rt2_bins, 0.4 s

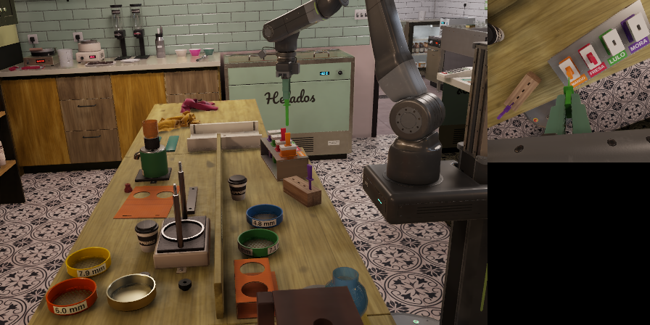R 373 -388 303, 0 1 -100, -35 -94 -1, 7. Base. Camera 589 1260 657, -3 -94 -34, -100 5 -4

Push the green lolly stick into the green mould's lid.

0 136 58 133 127 128 183 255 128 128 128
